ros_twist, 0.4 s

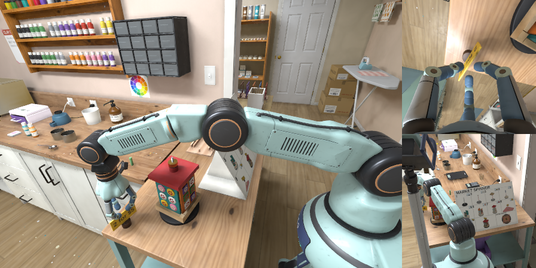R 670 183 84, 0 0 -100, -97 25 0, 24, tips 0 -20 147, 17 10 146, -17 10 146. Base. Camera 243 481 603, 33 -81 -49, -93 -35 -5

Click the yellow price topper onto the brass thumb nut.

twist: {linear: {x: -0.002, y: 0.002, z: -0.079}, angular: {x: 0.01, y: 0.02, z: 0.00}}
gripper: {position: 0.024}
thumb: {thumb_x: 0.000, thumb_y: 0.000, thumb_z: 0.000}
index: {index_x: 0.000, index_y: 0.000, index_z: 0.000}
middle: {middle_x: 0.000, middle_y: 0.000, middle_z: 0.000}
cmd_vel: {linear: {x: 0.000, y: 0.000}, angular: {z: 0.000}}
